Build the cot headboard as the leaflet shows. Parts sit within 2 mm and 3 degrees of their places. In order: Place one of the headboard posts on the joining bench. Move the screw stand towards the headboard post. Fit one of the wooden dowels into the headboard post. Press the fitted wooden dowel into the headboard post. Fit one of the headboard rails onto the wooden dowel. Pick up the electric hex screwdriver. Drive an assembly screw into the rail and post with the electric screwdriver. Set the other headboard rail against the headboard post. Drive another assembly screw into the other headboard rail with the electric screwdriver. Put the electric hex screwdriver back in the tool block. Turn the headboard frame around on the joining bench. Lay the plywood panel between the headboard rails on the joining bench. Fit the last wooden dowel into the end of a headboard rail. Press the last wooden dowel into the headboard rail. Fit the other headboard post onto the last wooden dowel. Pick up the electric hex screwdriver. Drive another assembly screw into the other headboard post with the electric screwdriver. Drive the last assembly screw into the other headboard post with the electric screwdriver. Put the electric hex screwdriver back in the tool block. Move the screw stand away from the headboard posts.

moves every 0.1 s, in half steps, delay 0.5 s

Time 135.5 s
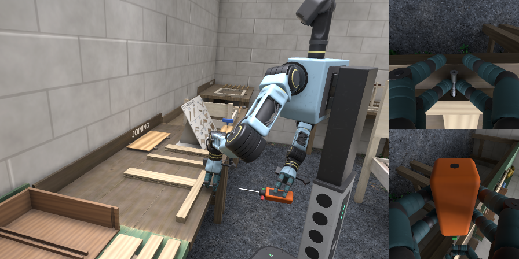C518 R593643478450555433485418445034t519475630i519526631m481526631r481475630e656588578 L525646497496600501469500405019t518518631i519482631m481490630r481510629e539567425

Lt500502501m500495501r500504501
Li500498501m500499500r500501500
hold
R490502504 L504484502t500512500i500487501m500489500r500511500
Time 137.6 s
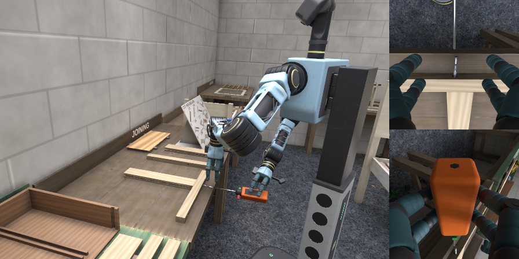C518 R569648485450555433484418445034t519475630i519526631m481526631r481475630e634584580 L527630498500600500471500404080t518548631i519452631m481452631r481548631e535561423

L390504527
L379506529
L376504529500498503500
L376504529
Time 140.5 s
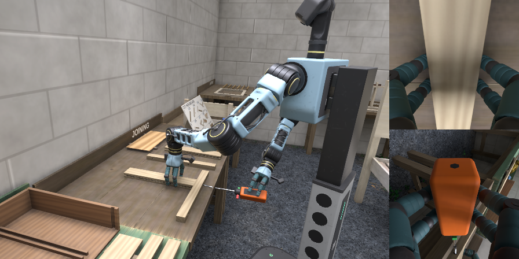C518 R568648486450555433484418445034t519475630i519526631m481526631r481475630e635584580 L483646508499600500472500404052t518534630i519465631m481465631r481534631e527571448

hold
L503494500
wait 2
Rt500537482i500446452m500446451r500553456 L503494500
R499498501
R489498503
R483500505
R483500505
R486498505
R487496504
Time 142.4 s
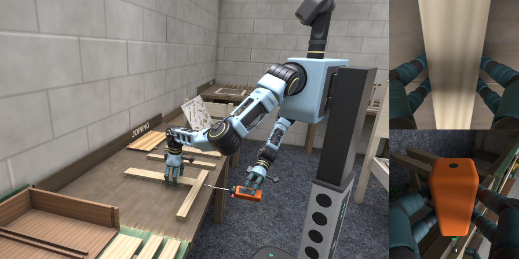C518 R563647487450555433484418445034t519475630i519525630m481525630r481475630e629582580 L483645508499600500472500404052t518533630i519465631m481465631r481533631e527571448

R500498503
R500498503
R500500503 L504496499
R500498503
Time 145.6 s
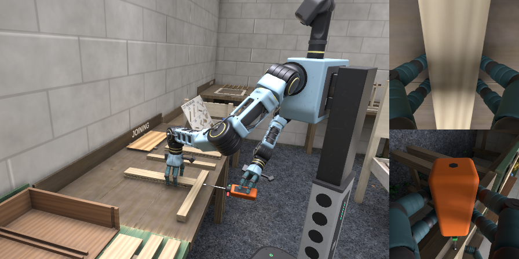C518 R558647489450556433484419444034t518475630i519525630m481525630r481475630e625580580 L483645507499600500472499404052t518533630i519465631m481465631r481533631e528571447

R490498504
hold
hold
R491496505
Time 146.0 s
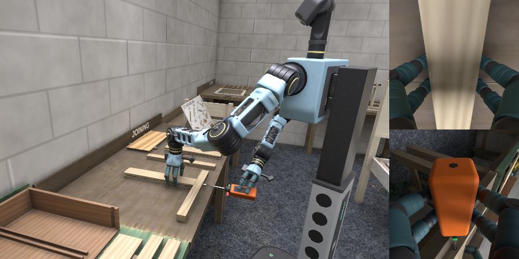C518 R558647489450556434484419444034t518475630i519525630m481525630r481475630e625579580 L483645507499600500472499404052t518533630i519465631m481465631r481533631e528571448

R491496505
hold
hold
R490498504
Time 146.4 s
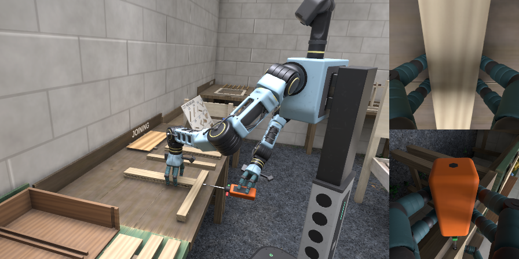C518 R558647489450556434484419444034t518475630i519525630m481525630r481475630e624579580 L483645507498600499472499404052t518533630i519465631m481465631r481533631e528571448

hold
hold
R491496505
hold
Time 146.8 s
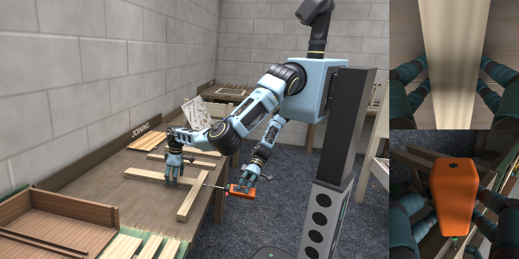C518 R557647489450556434484419443034t518475630i519525630m481525630r481475630e624579580 L483645507498600499472499404052t518533630i519465631m481465631r481533631e528571448

R491496505
hold
R490496504
hold
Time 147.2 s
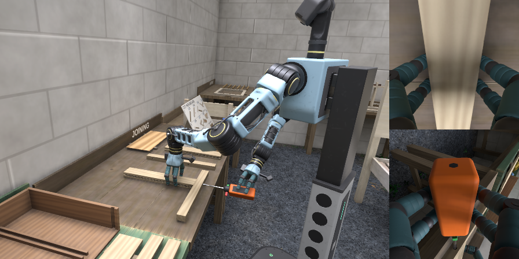C518 R557647489450556434484419443034t518475630i519525630m481525630r481475630e623579580 L483645507498600499472499404052t518533630i519465631m481465631r481533631e527571448

hold
L511498497504502496500
R490496504
hold
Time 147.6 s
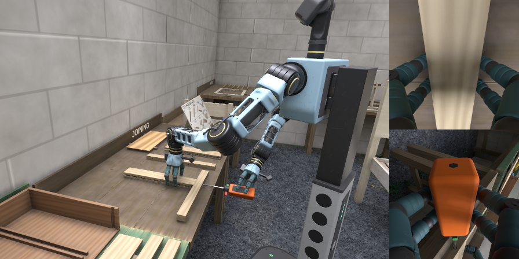C518 R557647489450556434484419443034t518475630i519525630m481525630r481475630e623578580 L483645507498600499472499404052t518533630i519465631m481465631r481533631e527571448

hold
R491496505 L513498499506502497500
hold
hold
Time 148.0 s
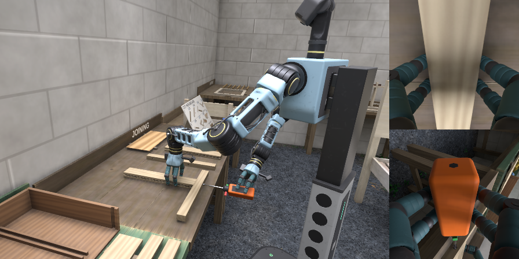C518 R556647489450556434484419443034t518475630i519525630m481525630r481475630e623578580 L483645507499600499472499404052t518533630i519465631m481465631r481533631e527571448

R493496504 L513498499506502494500
R491496503
R490496504
L513500499i499559462m499559461r499443464
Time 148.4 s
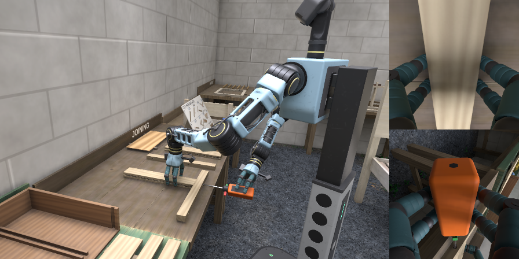C518 R556647490451557434484419443034t518475630i519525630m481525630r481475630e622578580 L483645507498600500472499404052t518533630i519465631m481465631r481533631e528571448

R491498505494500503500 L513500499506502497500
hold
hold
R491496503
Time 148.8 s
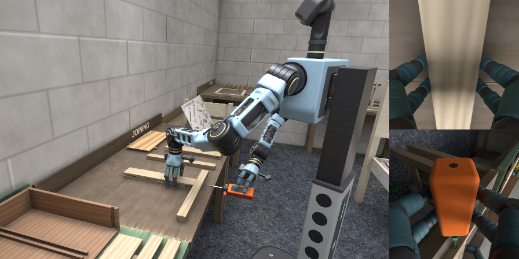C518 R555647490451557434484420443034t518475630i519525630m481525630r481475630e622578580 L483645507499600501472500404052t518533630i519465631m481465631r481533631e528571447

R490496504
hold
hold
hold
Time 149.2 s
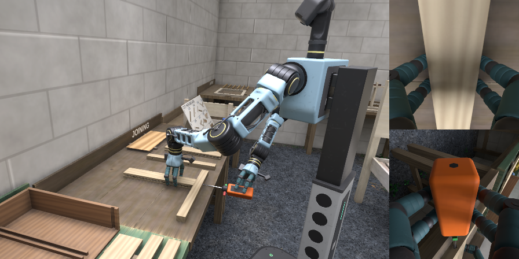C518 R555647490451557434484420443034t518475630i519525630m481525630r481475630e621577580 L483645507499600501472501404052t518533630i519465631m481465631r481533631e528571447

R490494504
hold
hold
hold
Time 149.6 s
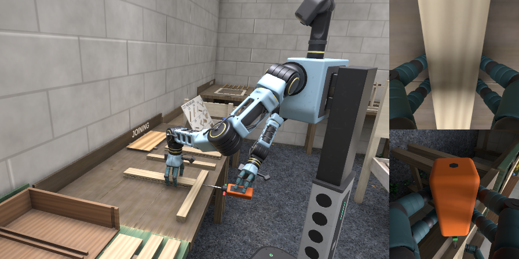C518 R554647490451557434484420443034t518475630i519525630m481525630r481475630e621577580 L483645507499600501472501404052t518533630i519465631m481465631r481533631e528571447

Rt501537482i499445452m499445451r499552458
Lt501460484i499559461m499559461r499443464
hold
R493496504
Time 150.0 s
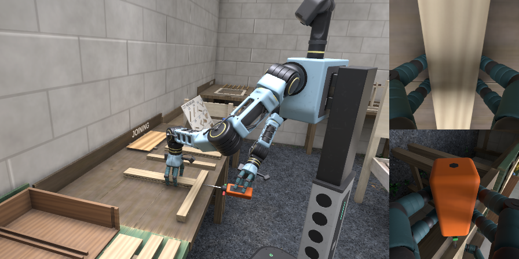C518 R554647490451557434484420442034t518475630i519526631m481526631r481476629e620577580 L483645507499600501472500404052t518533630i519465631m481465631r481533631e528571447

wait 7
R496496501 L511500500504502496500
R500496500 L508498500502502496500
R504496499 L507498502
R510496499 L504498502500500497500
R520496495
R533496491
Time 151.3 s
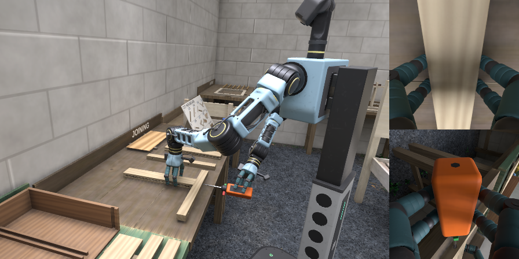C518 R554647490451558435484420441034t519476630i519526631m481527631r481476629e620576580 L482645507498600501472500404052t519533630i519465631m481465631r481533631e528571447

R547496486
R556496480 L499498501
R553496480t500539476i500445455m500445455 Lt499459482i500559463m500559463
hold
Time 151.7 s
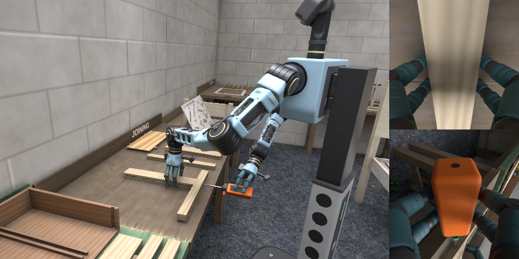C518 R555647490451558435484420442034t519476630i519526631m481527631r481476629e621577580 L483645507499600499472498404052t519533630i519465631m481465631r481533631e527571448

hold
hold
hold
L503496500
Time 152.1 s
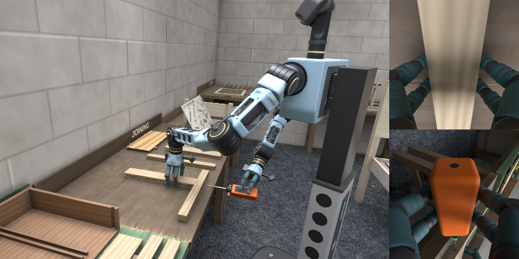C518 R560647488451556434485419443034t519475630i519526631m481526630r481475630e625579580 L483645507499600499472499404052t519533630i519465631m481465631r481533631e527571448

hold
hold
hold
R504498499
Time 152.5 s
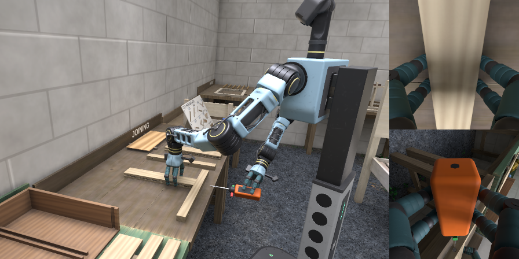C518 R563647488450555433485418445034t518476629i519526631m481526630r481476630e629581580 L483645508500600500472500404052t518533630i519465631m481465631r481533631e527571448

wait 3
Lt500468489i500549477m500549477r500452477
Lt500488498i500519496m500519496r500482496
Lt500501500i500499500m500499500r500501500
Lt500503500i500497500m500497500r500503500
Lt500505500i500496500m500496500r500505500
Lt500513500i500488500m500488500r500513500
Lt500513501r500513500
Lt500508501i500493500m500493500r500508500
Lt500502501i500498500
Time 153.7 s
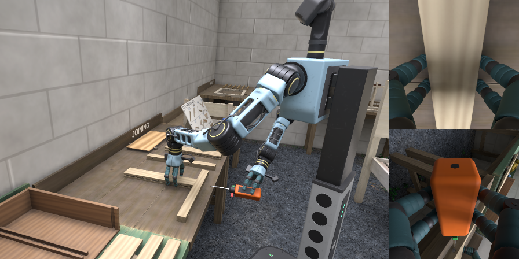C518 R563647487450555433485418445034t518476629i519526631m481526630r481476630e629581580 L483645508500600500472500404056t518535630i519463631m481463631r481535631e527571448

Rt500539478m500445456r500553457 Lt500499500
L503494500
L503474500
L503450500
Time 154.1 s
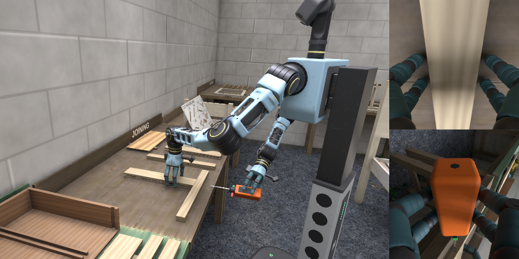C518 R563647487450555433485418445034t518476629i519526631m481526630r481476630e629581580 L483645508500600500472500404078t518548631i519453631m481453631r481546631e527571448

L503432500
L503428500
L503446500
hold
hold
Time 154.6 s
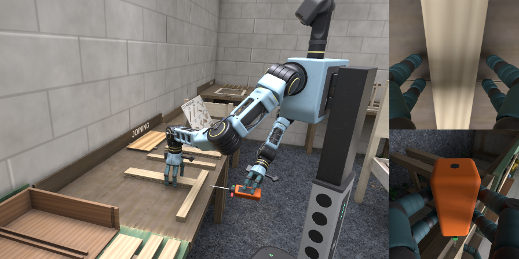C518 R563647487450555433485418445034t518476629i519526631m481526630r481476630e629581580 L483643508500600500472500404079t518547631i519452631m481452631r481547631e527571448

hold
hold
hold
hold
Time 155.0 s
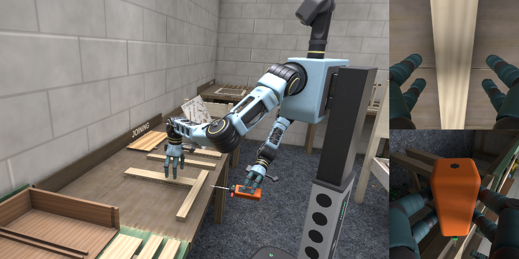C518 R563647487450555433485418445034t518476629i519526631m481526630r481476630e629581580 L483633508500600500472500404079t518547631i519452631m481452631r481547631e526568445

hold
L503500500
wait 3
R527476494 L524496540500504500500t500506500i500494500m500494500r500506500
R547452488e525498523 L547492582500508500500t500513500i500487500m500487500r500513500
R550424489e522490535 L565488615501510501500
R537408492e508482537 L570488626500510503500
R520424495 L570488629500510503500
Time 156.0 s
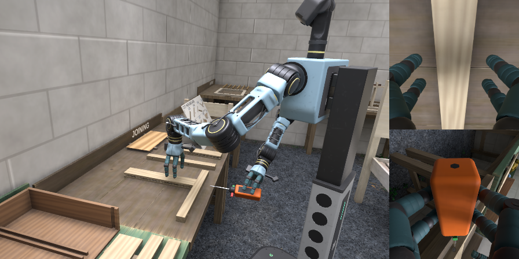C518 R563647487450555433485418445034t518476629i519526631m481526630r481476630e629581580 L483633508500600500472500404079t518547631i519452631m481452631r481547631e525568445

R509454497 L566488622500510500500
L550490588500508500500
hold
hold
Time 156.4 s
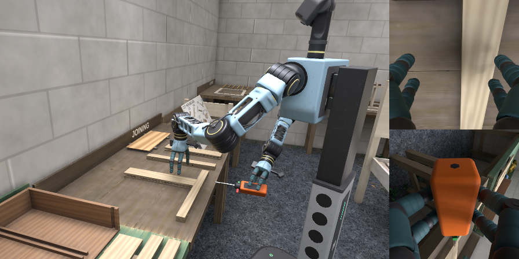C518 R569637486450555433485418445034t518476629i519526631m481526630r481476630e633580585 L491632523500600500467500405103t518560631i519441631m481441631r481559631e526572455

L507498504
hold
hold
B503498502
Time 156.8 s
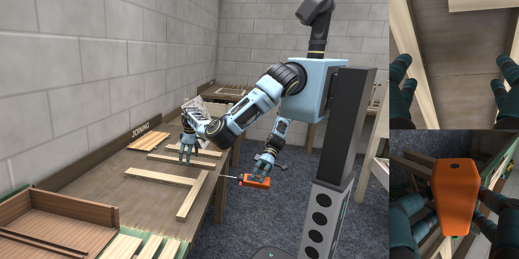C518 R570632485450555433485418445034t518476629i519526631m481526630r481476630e632579587 L499631538500600499463499407104t518560631i519440631m481440631r481560631e526574466

B512492508
B524483515
B535476522
B543471527
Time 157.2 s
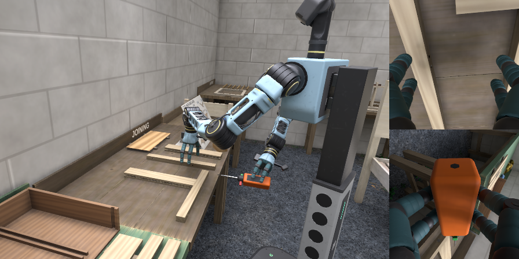C518 R570631485450555433485418445034t518476629i519526631m481526630r481476630e632579587 L500630539500600500463499407104t518560631i519440631m481440631r481560631e527574468

B546468529
B546468529
B541471527
R505498494 B533477522
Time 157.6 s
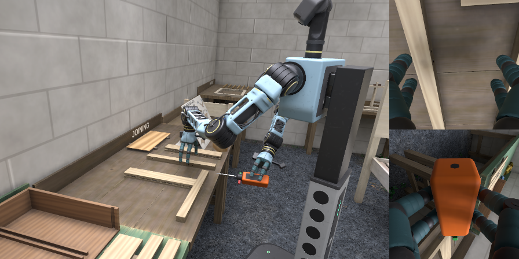C518 R569631491452555431487418444034t518476629i519526631m481526630r481476630e629579593 L497630542500600500466500406104t518560631i519440631m481440631r481560631e526574472

B523484515
B511493507
hold
hold
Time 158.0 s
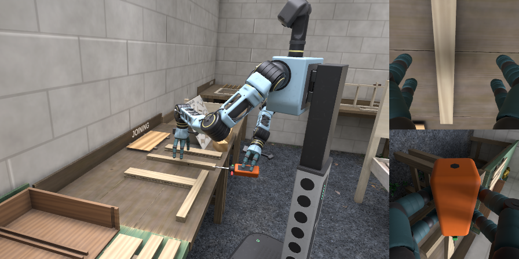C518 R563631513459554427492418443034t518476629i519526631m481526630r481476630e612579621 L486631557500600499475499403104t518560631i519440631m481440631r481560631e523574489

L518494536500504500500 B500500500
L530494586500506500500
L542492624500510500500
L549490631500510500500
